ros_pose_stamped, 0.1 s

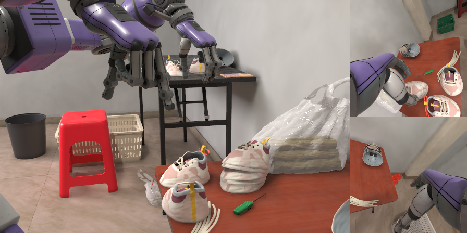R 507 98 329, 0 0 -100, 100 0 0, 72, tips 15 -12 123, 16 105 124, 6 43 75, -10 40 66. L 405 460 301, -1 0 -100, -100 7 1, 52, tips 15 -13 124, 24 -79 126, 6 -81 125, -10 -40 66. Camera 822 -277 444, -53 80 -29, 84 55 0
right_pose: {position: {x: 0.5073, y: 0.0975, z: 0.3289}, orientation: {x: 0.707, y: 0.707, z: 0.000, w: 0.000}}
right_gripper: {position: 0.0718}
right_thumb: {thumb_x: 0.0151, thumb_y: -0.0123, thumb_z: 0.1230}
right_index: {index_x: 0.0155, index_y: 0.1055, index_z: 0.1238}
right_middle: {middle_x: 0.0058, middle_y: 0.0435, middle_z: 0.0747}
right_ring: {ring_x: -0.0101, ring_y: 0.0403, ring_z: 0.0660}
left_pose: {position: {x: 0.4045, y: 0.4596, z: 0.3012}, orientation: {x: 0.681, y: -0.732, z: -0.004, w: 0.003}}
left_gripper: {position: 0.0522}
left_thumb: {thumb_x: 0.0150, thumb_y: -0.0126, thumb_z: 0.1244}
left_index: {index_x: 0.0237, index_y: -0.0785, index_z: 0.1256}
left_middle: {middle_x: 0.0060, middle_y: -0.0811, middle_z: 0.1254}
left_ring: {ring_x: -0.0098, ring_y: -0.0404, ring_z: 0.0663}

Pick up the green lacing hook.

right_pose: {position: {x: 0.5072, y: 0.0973, z: 0.3288}, orientation: {x: 0.707, y: 0.707, z: 0.000, w: 0.000}}
right_thumb: {thumb_x: 0.0149, thumb_y: -0.0120, thumb_z: 0.1231}
right_index: {index_x: 0.0157, index_y: 0.1056, index_z: 0.1242}
right_middle: {middle_x: 0.0058, middle_y: 0.0434, middle_z: 0.0746}
right_ring: {ring_x: -0.0102, ring_y: 0.0399, ring_z: 0.0662}
left_pose: {position: {x: 0.4410, y: 0.4498, z: 0.2602}, orientation: {x: 0.671, y: -0.741, z: 0.001, w: -0.001}}
left_gripper: {position: 0.0354}
left_thumb: {thumb_x: 0.0150, thumb_y: -0.0226, thumb_z: 0.1244}
left_index: {index_x: 0.0237, index_y: -0.0735, index_z: 0.1256}
left_middle: {middle_x: 0.0060, middle_y: -0.0702, middle_z: 0.1254}
left_ring: {ring_x: -0.0097, ring_y: -0.0406, ring_z: 0.0656}
